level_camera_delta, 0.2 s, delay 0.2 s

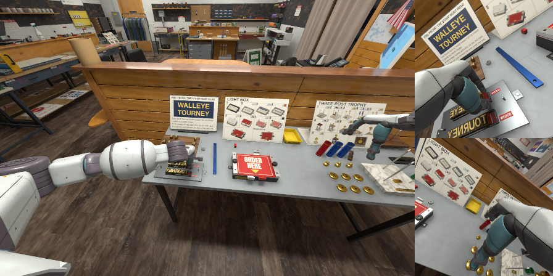R 625 396 412, 0 100 0, 12 0 99, 119, tips 21 -14 152, 30 130 154, 6 130 155. L -97 649 499, 0 100 -1, -7 -1 -100, 8, tips 22 -37 153, 24 -76 155, 9 -55 79. Base. Head 7 42. Camera 688, 0 67 74, 100 0 0

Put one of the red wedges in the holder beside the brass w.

R500500500t500500500i500500500m500500500 L500501500500500500502t500501500i500499500m500500500 B500500500
